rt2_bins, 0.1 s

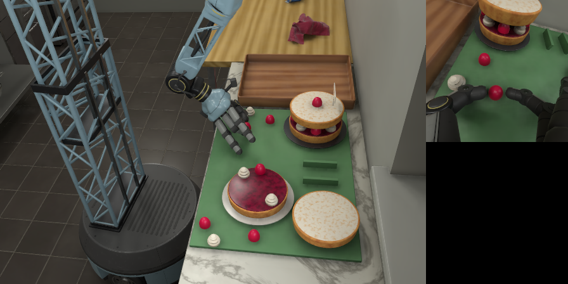R 536 -51 30, 71 10 -69, 24 -96 11, 35, tips 0 -32 158, 30 125 157, 0 27 160, -30 124 157. Camera 791 -1129 955, -25 70 -67, 96 26 -8

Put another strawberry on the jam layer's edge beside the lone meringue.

0 128 128 127 128 128 128 211 128 128 128 128 128 128 128 127 128 128 128 128
